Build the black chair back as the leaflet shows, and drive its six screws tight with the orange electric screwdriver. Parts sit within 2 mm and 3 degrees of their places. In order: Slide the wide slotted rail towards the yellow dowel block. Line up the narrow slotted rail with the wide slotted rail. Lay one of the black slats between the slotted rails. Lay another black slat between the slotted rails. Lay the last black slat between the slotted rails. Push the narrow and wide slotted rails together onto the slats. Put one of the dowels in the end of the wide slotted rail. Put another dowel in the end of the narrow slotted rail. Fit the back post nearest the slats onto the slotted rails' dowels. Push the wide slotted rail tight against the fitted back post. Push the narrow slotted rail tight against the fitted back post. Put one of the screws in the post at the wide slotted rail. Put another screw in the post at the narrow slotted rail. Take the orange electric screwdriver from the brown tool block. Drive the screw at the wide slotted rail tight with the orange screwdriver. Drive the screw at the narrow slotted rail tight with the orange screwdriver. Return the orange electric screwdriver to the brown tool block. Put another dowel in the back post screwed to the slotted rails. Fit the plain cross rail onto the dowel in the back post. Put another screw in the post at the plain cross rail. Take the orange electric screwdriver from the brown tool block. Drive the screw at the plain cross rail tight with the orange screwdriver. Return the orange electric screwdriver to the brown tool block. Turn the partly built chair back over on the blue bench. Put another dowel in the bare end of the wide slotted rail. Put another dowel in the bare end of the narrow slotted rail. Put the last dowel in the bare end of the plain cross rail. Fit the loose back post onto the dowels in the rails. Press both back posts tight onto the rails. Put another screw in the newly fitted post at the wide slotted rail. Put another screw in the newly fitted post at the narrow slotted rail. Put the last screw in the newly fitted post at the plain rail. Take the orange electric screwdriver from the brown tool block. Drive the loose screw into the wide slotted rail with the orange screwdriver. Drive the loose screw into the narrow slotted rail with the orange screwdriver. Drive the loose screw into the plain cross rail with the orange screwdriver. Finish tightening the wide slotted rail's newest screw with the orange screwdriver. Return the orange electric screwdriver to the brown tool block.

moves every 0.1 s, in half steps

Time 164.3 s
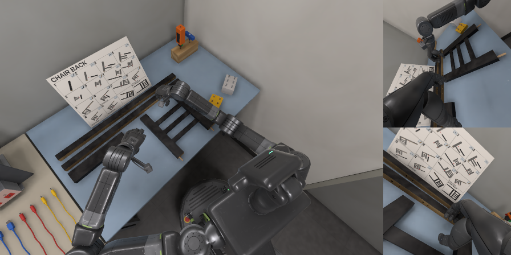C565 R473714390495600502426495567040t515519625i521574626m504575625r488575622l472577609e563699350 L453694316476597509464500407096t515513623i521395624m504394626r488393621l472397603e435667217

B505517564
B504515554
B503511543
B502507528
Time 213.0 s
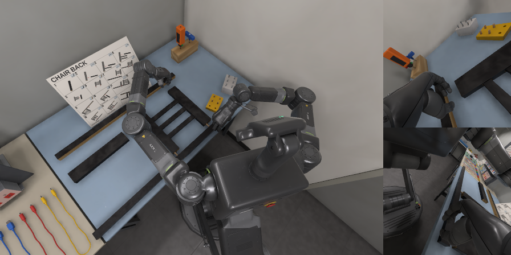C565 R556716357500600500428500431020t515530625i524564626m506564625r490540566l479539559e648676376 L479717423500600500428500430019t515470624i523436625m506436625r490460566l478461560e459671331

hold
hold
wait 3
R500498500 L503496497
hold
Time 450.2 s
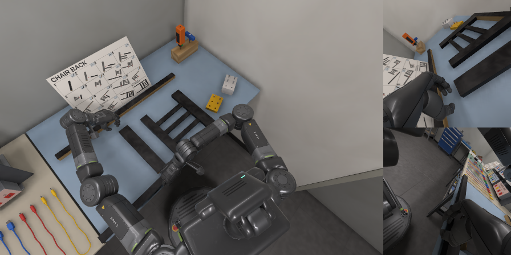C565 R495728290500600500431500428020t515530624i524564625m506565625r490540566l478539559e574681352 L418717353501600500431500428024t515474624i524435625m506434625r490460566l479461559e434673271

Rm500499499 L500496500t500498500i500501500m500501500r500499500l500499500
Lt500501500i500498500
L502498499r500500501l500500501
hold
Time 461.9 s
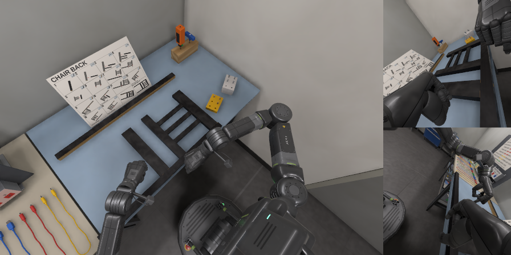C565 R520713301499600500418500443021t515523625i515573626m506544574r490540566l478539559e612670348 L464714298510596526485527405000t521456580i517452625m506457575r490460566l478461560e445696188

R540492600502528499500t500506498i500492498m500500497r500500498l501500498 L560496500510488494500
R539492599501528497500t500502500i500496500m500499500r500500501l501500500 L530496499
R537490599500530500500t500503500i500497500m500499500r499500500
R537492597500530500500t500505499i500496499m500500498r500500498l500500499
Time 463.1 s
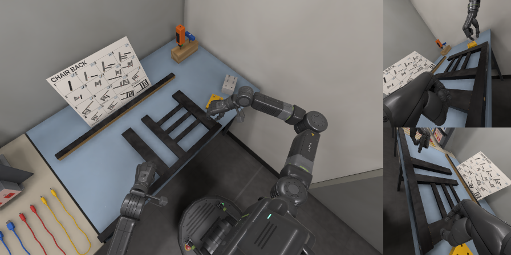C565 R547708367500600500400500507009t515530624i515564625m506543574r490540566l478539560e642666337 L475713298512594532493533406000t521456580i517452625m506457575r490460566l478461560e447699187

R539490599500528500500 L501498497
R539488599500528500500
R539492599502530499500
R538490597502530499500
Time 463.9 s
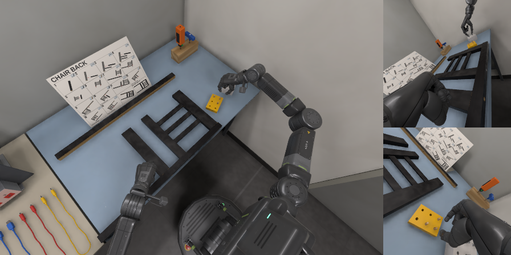C565 R564705409500600499413500548011t515528624i516565626m506543574r490540566l478539560e635666341 L475713298512594532493533406000t521456580i517452625m506457575r490460566l478461560e447699187

R538490597502528499500e451492522
R536490596502528499500
R534488592503528501500
R527492569502522499500
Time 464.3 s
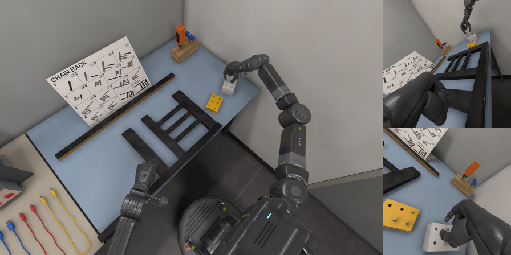C565 R572704430499600499424500565011t515528624i516565626m506543574r490540566l478539560e623664346 L475713298512594532493533406000t521456580i517452625m506457575r490460566l478461560e447699187

R518492546504514499500
R507492523504508499500
hold
R499496498
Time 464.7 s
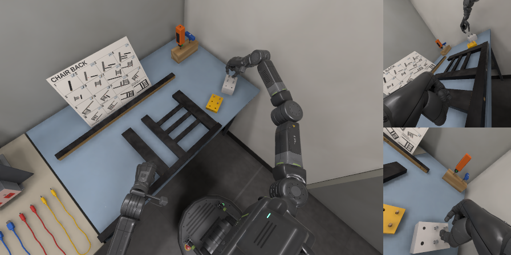C565 R575703436499600500429500571011t515528624i516565626m506543574r490540566l478539560e617663348 L475713298512594532493533406000t521456580i517452625m506457575r490460566l478461560e447699187

hold
hold
hold
R498496494 L499500496
R497496493
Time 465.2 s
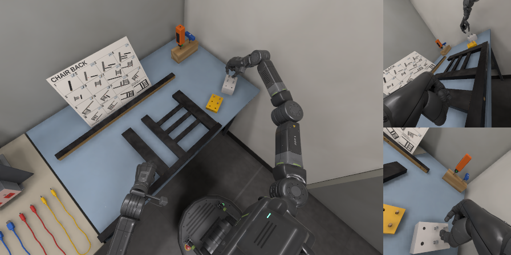C565 R574703436500600500429500571011t515528624i516565626m506543574r490540566l478539560e617663348 L475713298512594532493533406000t521456580i517452625m506457575r490460566l478461560e447699187

R498496494 L499500496
hold
hold
R499516498
R497536499
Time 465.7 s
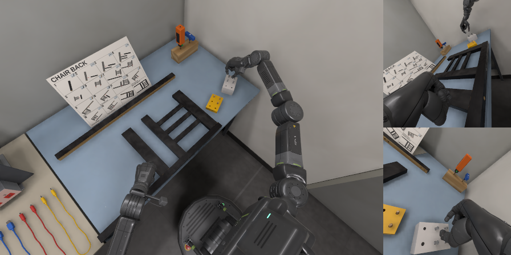C565 R574704436500600500429500571011t515528624i516565626m506543574r490540566l478539560e617664348 L475714298512594532493533406000t521456580i517452625m506457575r490460566l478461560e447699187

R497546499
R497542499
R499534498
R500524496
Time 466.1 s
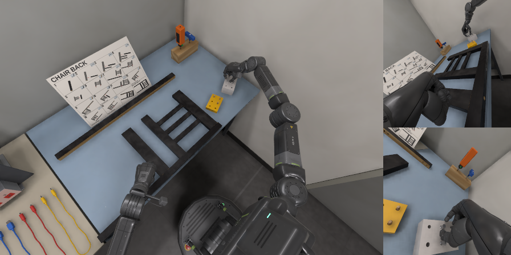C565 R574714437500600500429500570011t515528624i516565626m506543574r490540566l478539560e617668348 L475714298512594532493533406000t521456580i517452625m506457575r490460566l478461560e447699187

R500510496500500500500
hold
hold
Rt500502500i500497500
Rt500504500i500495500
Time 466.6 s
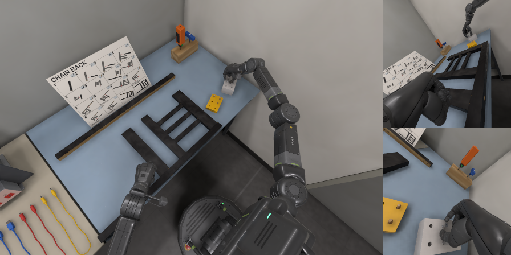C565 R574716436500600500429500570011t515528624i516565626m506543574r490540566l478539560e617669347 L475714298512594532493533406000t521456580i517452625m506457575r490460566l478461560e447699187

Ri500495500
Rt500504500i500493499
R501500497t500503500i501493499
Rt500503501i501493500
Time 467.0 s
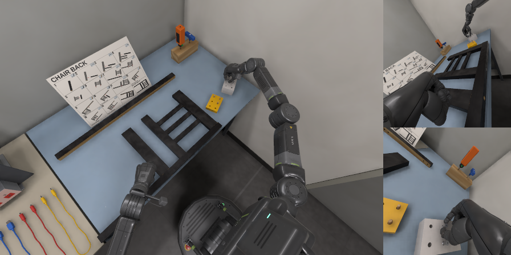C565 R574716437500600500429500570003t515533624i516559625m506543574r490540566l478539560e617669347 L475714298512594532493533406000t521456580i517452625m506457575r490460566l478461560e447699187

Rt500503500
Rt500504500i501495500
Rt500506500i501494499 L499498498
hold
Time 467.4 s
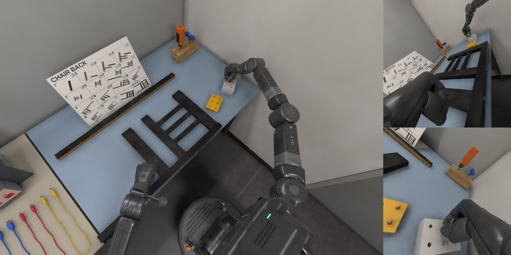C565 R574716437500600500429499571000t515536625i516555626m506543574r490540566l478539560e616669348 L475714298512594532493533406000t521456580i517452625m506457575r490460566l478461560e447699187

R500500496t500503499
Rt500506497i501491497m500500498r500500498l501500498
Rt501508497i502489496m500500497r500500497
Rt501509497i502489496m500500497l501500497
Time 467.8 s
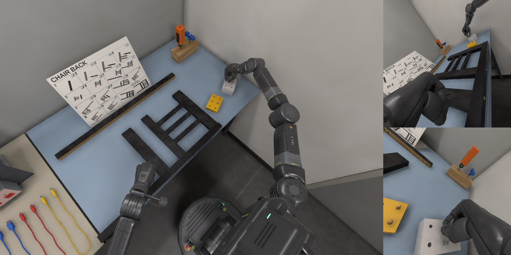C565 R574716437500600500429500571000t515537624i516554626m506543573r490540564l479539558e616669348 L475714298512594532493533406000t521456580i517452625m506457575r490460566l478461560e447699187

Rt501510497m500500497r500500497l501500497
Rm500500497r500500497
Rm500500497r500500497l500500498
R501498497m500500497r500500497l500500498 L499500498
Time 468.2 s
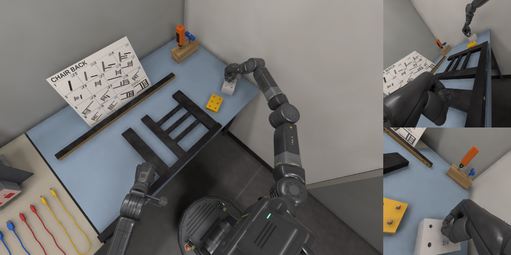C565 R574716437500600500429500571000t515537624i517553626m506544569r490540561l479539555e617669347 L475713298512594532493533406000t521456580i517452625m506457575r490460566l478461560e447699187

R501486497 L499510496
R500474496t502509497m500500497r500501497l500501498 L497518497
R500466496 L499514496
R500464496m500500497l500501498 L499504496
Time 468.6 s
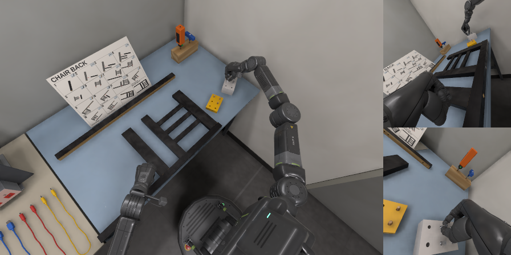C565 R574713436500600500429500571000t515537624i517553626m506544566r490540558l479540553e617667347 L474716298512594532493533406000t521456580i517452625m506457575r490460566l478461560e447700186

R501466497 L499498496500498500500
R499466498m500501498r499501499l500501498
R499466496 L501498497
R499462496
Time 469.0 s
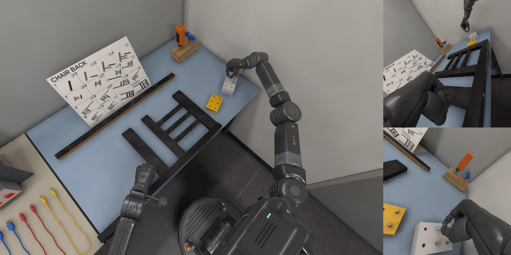C565 R574707437500600500429500571000t515537624i517553626m506544563r490541557l478541551e616665348 L474716298511594532494533406000t521456580i517452625m506457575r490460566l478461560e447700186

R496446495r500501499
R484432493504498500500e496468500
R453436484516498502500
R421450475526498505500
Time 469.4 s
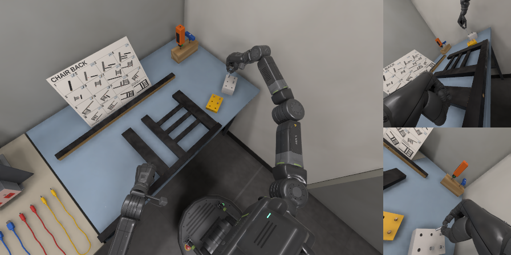C565 R569694436499600505429496570000t515537624i517553626m506545563r490542556l478542551e617660347 L474716298511594532494533406000t521456580i517452625m506457575r490460566l478461560e447700186

R403462467530498505500
R397466468533498506500
R397466468533496506500
R397466468533496506500
